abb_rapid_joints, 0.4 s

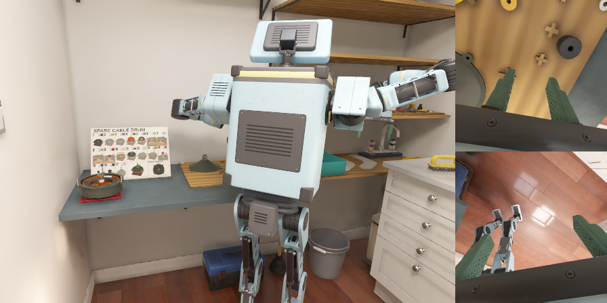R joints -20 116 29 126 108 -77 46, 326 -348 1117, 0 0 -100, 0 -100 0, 110. L joints 62 72 -75 124 71 -81 9, 317 339 924, -1 0 -100, -68 -73 1, 44. Torso joints 519. Base. Camera -1114 -288 1359, 88 41 -25, 43 -90 3
T_ROB_R: MoveAbsJ [-19.9,115.6,29.0,126.3,108.3,-76.6,46.3], vmax, fine, tool0;
T_ROB_R: g_MoveTo 110.0;
T_ROB_L: MoveAbsJ [62.2,72.4,-75.4,124.4,71.4,-80.7,9.4], vmax, fine, tool0;
T_ROB_L: g_MoveTo 43.9;
Set_torso [518.6];
Set_base [0.0,0.0,0.0];

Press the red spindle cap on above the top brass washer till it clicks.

T_ROB_R: MoveAbsJ [-19.7,115.5,29.0,126.3,108.4,-76.7,46.3], vmax, fine, tool0;
T_ROB_L: MoveAbsJ [68.0,54.3,-76.9,109.7,70.8,-85.6,9.4], vmax, fine, tool0;
Set_base [0.0,0.1,0.0];
